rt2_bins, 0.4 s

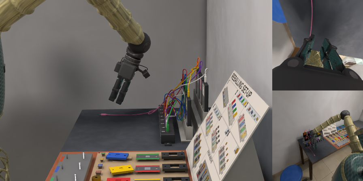R 620 -209 87, -37 15 -92, -38 -92 0, 28. Base. Camera 284 -1889 521, 23 94 -23, 97 -24 -3

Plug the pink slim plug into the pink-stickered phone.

0 107 157 118 149 179 123 160 128 128 128
